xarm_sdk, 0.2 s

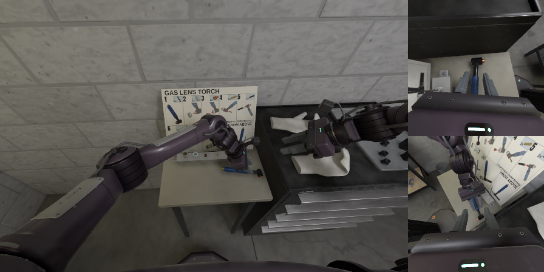R 437 -289 241, 32 59 -75, 88 -47 0, 37. L 474 -219 48, -10 -56 -82, -98 18 0, 32. Base. Camera 134 -8 651, 66 -3 -75, -6 -100 0
right.set_servo_cartesian([437.2, -288.6, 240.8, 180.0, -41.8, 61.7])
right.set_gripper_position(289)
left.set_servo_cartesian([473.8, -218.6, 47.6, -179.8, -34.8, -100.2])
left.set_gripper_position(249)
base.move(0.0, 0.0, 0.0)

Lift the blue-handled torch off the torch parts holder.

right.set_servo_cartesian([437.2, -288.7, 240.9, 180.0, -41.8, 61.8])
left.set_servo_cartesian([470.7, -228.4, 35.7, -179.7, -34.8, -100.3])
base.move(0.1, 0.0, 0.0)
